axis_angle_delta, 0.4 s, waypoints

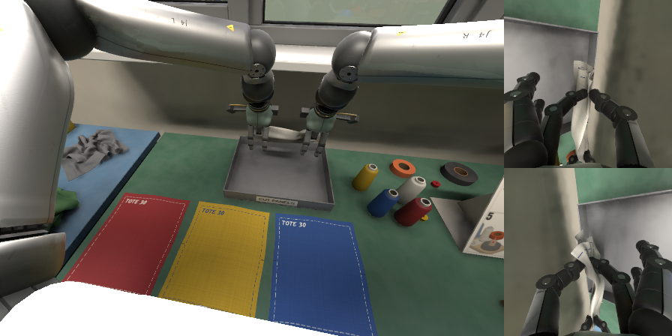R 666 -104 988, 51 0 -86, -86 0 -51, 0, tips 0 -12 145, 23 78 145, 0 6 148, -23 78 145. L 667 70 986, 51 1 -86, 86 1 51, 0, tips 0 10 146, 23 -78 145, 0 -7 148, -23 -78 145. Base. Camera 133 13 1372, 65 11 -75, 16 -99 0

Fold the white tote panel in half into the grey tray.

right position: 2.4 -0.1 -2.4; rotation: -0.16 -0.99 0.00 1.5; thumb: 0.0 2.3 -1.2; index: 0.0 0.0 0.0; middle: 0.0 -3.6 -2.5; ring: 0.0 0.0 0.0
left position: 2.5 0.1 -2.5; rotation: 0.18 -0.98 0.00 1.4; thumb: 0.0 -2.7 -1.5; index: 0.0 0.0 0.0; middle: 0.0 3.8 -2.5; ring: 0.0 -0.1 0.0
base: 0.0 0.0 0.0
